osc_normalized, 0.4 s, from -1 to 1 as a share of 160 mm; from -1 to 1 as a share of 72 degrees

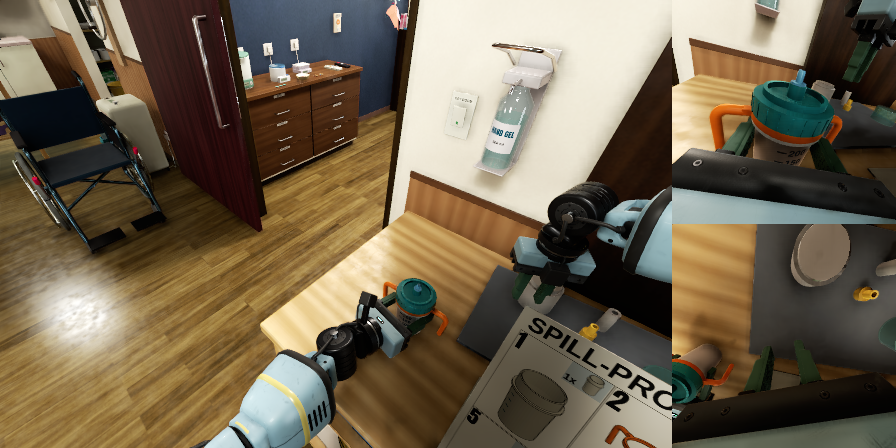R 479 -440 134, 0 1 -100, -41 -91 -1, 29. L 533 -239 62, 45 -89 -11, -89 -46 1, 65. Base. Camera 154 -12 622, 77 -11 -63, -14 -99 0

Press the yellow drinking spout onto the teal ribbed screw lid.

[-0.160, -0.611, -0.158, 0.004, 0.001, -0.076, 0.47, 0.000, 0.000, 0.000, 0.000, 0.000, 0.000, -0.01, 0.000, 0.000, 0.000]
